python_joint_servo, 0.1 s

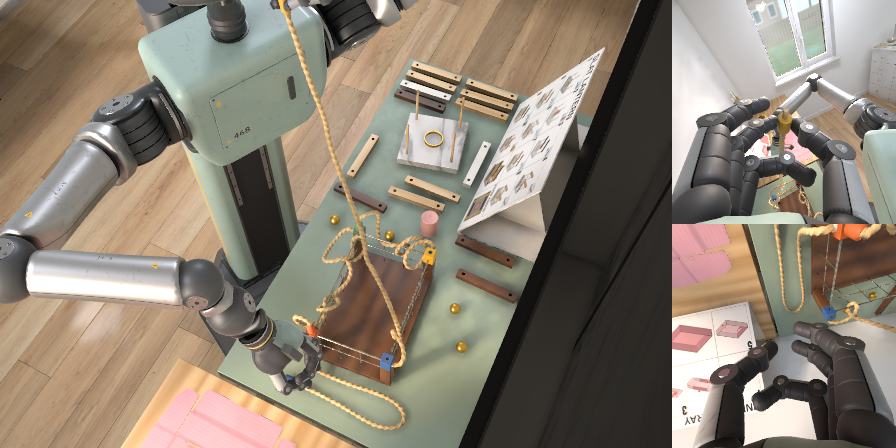R joints 115 56 -112 118 -57 1 40, 559 -190 232, 35 30 -89, -43 89 14, 15, tips 0 -16 145, 23 19 147, 0 16 146, -23 -21 97. L joints 148 65 -71 130 -30 29 -142, 265 18 750, 28 -95 -16, -89 -19 -41, 11, tips 0 15 146, 23 -25 146, 0 -13 147, -23 22 97. Torso joints 721. Base. Camera 990 -337 1442, -46 25 -85, 56 83 -6
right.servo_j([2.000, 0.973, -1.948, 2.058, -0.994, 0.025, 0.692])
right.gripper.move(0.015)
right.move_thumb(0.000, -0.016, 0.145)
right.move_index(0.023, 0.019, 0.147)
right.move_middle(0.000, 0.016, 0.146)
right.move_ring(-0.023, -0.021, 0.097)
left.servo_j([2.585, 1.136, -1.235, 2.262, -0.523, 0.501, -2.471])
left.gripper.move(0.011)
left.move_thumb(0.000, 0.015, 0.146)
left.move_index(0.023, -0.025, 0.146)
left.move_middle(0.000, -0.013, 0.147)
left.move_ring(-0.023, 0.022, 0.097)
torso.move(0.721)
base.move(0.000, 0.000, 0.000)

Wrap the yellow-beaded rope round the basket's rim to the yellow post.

right.servo_j([2.002, 0.972, -1.947, 2.055, -0.995, 0.029, 0.691])
right.move_thumb(0.000, -0.017, 0.145)
right.move_index(0.023, 0.020, 0.147)
right.move_middle(0.000, 0.017, 0.146)
right.move_ring(-0.023, -0.021, 0.098)
left.servo_j([2.591, 1.121, -1.284, 2.283, -0.557, 0.476, -2.422])
left.gripper.move(0.000)
left.move_thumb(0.000, 0.009, 0.143)
left.move_index(0.023, -0.024, 0.146)
left.move_middle(0.000, -0.005, 0.145)
left.move_ring(-0.023, 0.022, 0.098)
torso.move(0.719)
